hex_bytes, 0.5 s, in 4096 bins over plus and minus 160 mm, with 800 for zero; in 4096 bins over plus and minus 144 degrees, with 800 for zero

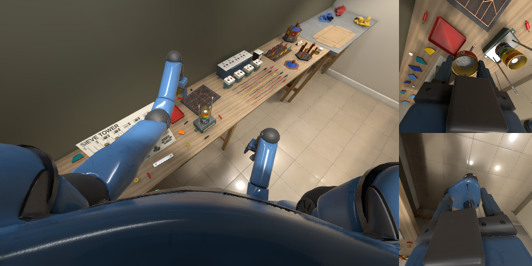R 309 741 270, 0 100 0, 88 0 -47, 69. L -119 605 608, -1 100 0, 92 1 -40, 58. Base. Camera 840, 0 87 48, 100 0 0

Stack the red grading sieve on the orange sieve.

80080080080080080044F8ADE6885F7FE7FE8177D6800800800
